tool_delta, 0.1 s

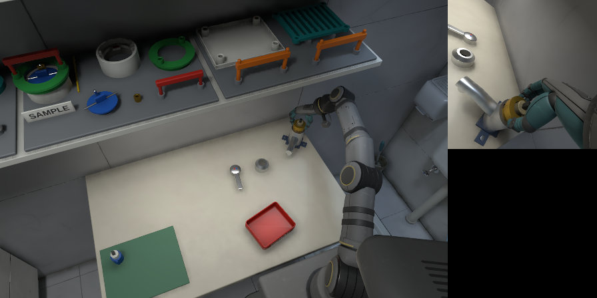R 301 940 789, 0 100 0, -86 0 51, 39, tips 12 12 104, 18 64 105, 3 64 105. Base. Camera 1053, 1 81 58, 100 -1 0

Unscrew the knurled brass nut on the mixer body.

R500498501500500500485t502522495i499486497m500493498 B500500500
